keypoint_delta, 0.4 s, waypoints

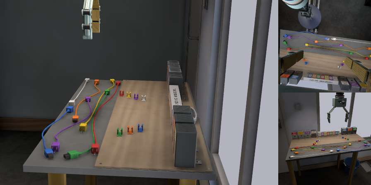R -176 215 1563, 0 100 0, 5 0 100, 176. Base. Camera 1330, 1 27 96, 100 -3 0

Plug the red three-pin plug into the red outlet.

R508538443468501545533501454 B500500500
